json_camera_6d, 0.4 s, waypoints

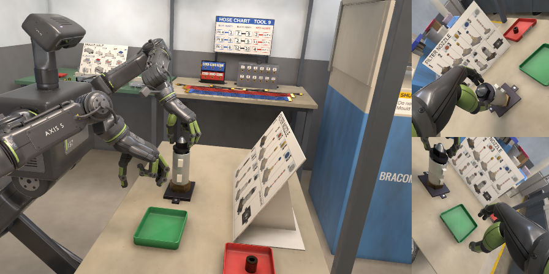R -159 110 818, -6 94 35, 95 -5 30, 69, tips 15 5 124, 24 89 126, 6 88 125, -10 41 66, -21 39 60. L -79 15 1064, -6 94 35, -95 -16 28, 48, tips 15 -15 125, 24 -78 125, 7 -78 125, -10 -41 65, -22 -39 59. Base. Camera 572, 6 -94 -35
{"right": {"position": [-0.159, 0.110, 0.818], "rotation": [-0.297, -0.347, 0.890, 0.953, -0.048, 0.299], "gripper": 0.069, "thumb": [0.015, 0.005, 0.124], "index": [0.024, 0.089, 0.126], "middle": [0.006, 0.088, 0.125], "ring": [-0.010, 0.041, 0.066], "little": [-0.021, 0.039, 0.060]}, "left": {"position": [-0.079, 0.015, 1.064], "rotation": [-0.318, 0.313, -0.895, -0.946, -0.165, 0.278], "gripper": 0.048, "thumb": [0.015, -0.015, 0.125], "index": [0.024, -0.078, 0.125], "middle": [0.007, -0.078, 0.125], "ring": [-0.010, -0.041, 0.065], "little": [-0.022, -0.039, 0.059]}, "base": [0.000, 0.000, 0.000]}

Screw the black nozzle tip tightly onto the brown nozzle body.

{"right": {"position": [-0.159, 0.110, 0.817], "rotation": [-0.302, -0.349, 0.887, 0.952, -0.057, 0.301], "gripper": 0.069, "thumb": [0.015, 0.005, 0.124], "index": [0.024, 0.089, 0.126], "middle": [0.006, 0.088, 0.125], "ring": [-0.010, 0.040, 0.066], "little": [-0.021, 0.039, 0.060]}, "left": {"position": [-0.079, 0.016, 1.063], "rotation": [0.555, 0.321, -0.767, -0.830, 0.149, -0.538], "gripper": 0.048, "thumb": [0.015, -0.015, 0.124], "index": [0.024, -0.078, 0.125], "middle": [0.006, -0.078, 0.125], "ring": [-0.010, -0.040, 0.065], "little": [-0.021, -0.039, 0.059]}, "base": [-0.001, 0.000, 0.000]}
